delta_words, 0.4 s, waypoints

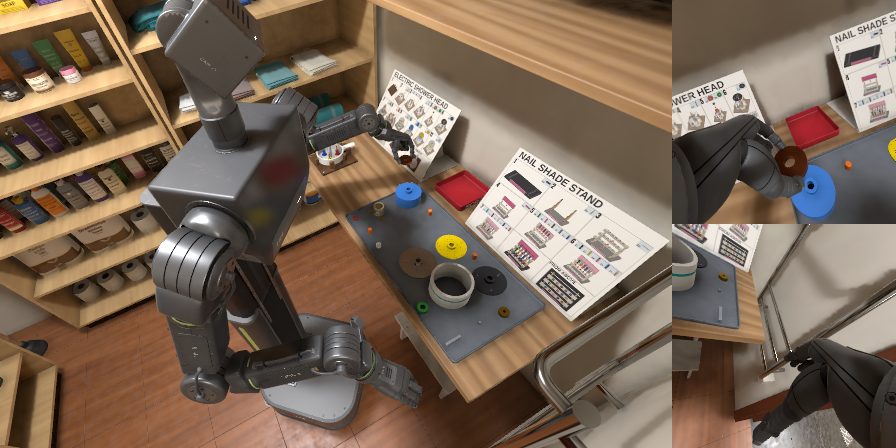R 40 786 205, 0 100 0, 96 0 -27, 81, tips 13 -10 103, 18 89 104, 3 90 105, -11 90 102, -24 88 86. L 157 725 904, 20 92 -33, -85 -1 -53, 26, tips 14 -14 104, 12 -67 105, 5 -38 52, -9 -36 47, -19 -35 43. Base. Camera 925, -8 75 65, 99 11 0

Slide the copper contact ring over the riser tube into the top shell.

R right 0 tipaway 0t500500500 L left 117 up 6 away 136 tipaway 1 ccw 4 close 15t500491498i502509499m500500500r500500500l500500500 B500500500
